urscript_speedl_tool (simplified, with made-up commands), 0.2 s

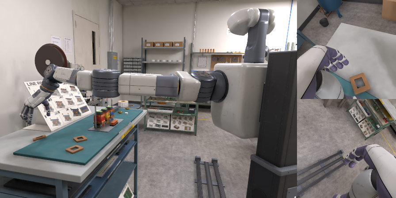R 642 98 1249, 1 100 1, -29 0 96, 66, tips 15 6 125, 24 87 126, 6 87 126, -9 40 66, -21 39 60. L -508 241 832, -5 95 30, 78 -16 61, 68, tips 15 -5 124, 21 -88 126, 4 -88 125, -12 -89 121, -27 -88 110. Base. Camera 1223, 0 18 98, 100 -2 0

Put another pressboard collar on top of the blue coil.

right: speedl(in_tool([0.000, 0.000, 0.000, 0.00, 0.00, 0.00]), a=5)
right: rq_move(79)
right: set_thumb([0.000, 0.000, 0.000])
right: set_index([0.000, 0.000, 0.000])
right: set_middle([0.000, 0.000, 0.000])
right: set_ring([0.000, 0.000, 0.000])
right: set_little([0.000, 0.000, 0.000])
left: speedl(in_tool([-0.012, -0.005, 0.053, 0.00, 0.00, 0.00]), a=5)
left: rq_move(74)
left: set_thumb([0.000, 0.000, 0.000])
left: set_index([0.000, 0.000, 0.000])
left: set_middle([0.000, 0.000, 0.000])
left: set_ring([0.000, 0.000, 0.000])
left: set_little([0.000, 0.000, 0.000])
set_base([-0.001, 0.001, 0.00])
